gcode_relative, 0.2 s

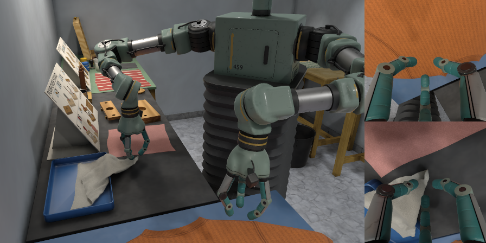R 375 -323 43, 0 0 -100, 22 97 0, 31, tips 0 -23 147, 20 12 146, -20 12 146. L 592 142 141, 17 -3 -99, 76 -64 15, 36, tips 0 26 147, 23 -13 147, -23 -13 147. Base. Camera 1129 288 607, -80 -43 -42, -47 88 -1

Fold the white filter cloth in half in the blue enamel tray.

T1 G91 G1 X5.5 Y-6.1 Z26.6 A0.0 B0.1 C6.6 S34.2
T1 M100 (thumb) 0.0 -1.5 -0.2
T1 M100 (index) 0.9 1.1 -0.3
T1 M100 (middle) -1.1 0.9 -0.5
T2 G91 G1 X0.0 Y0.0 Z0.0 A0.0 B0.0 C0.0 S36.3
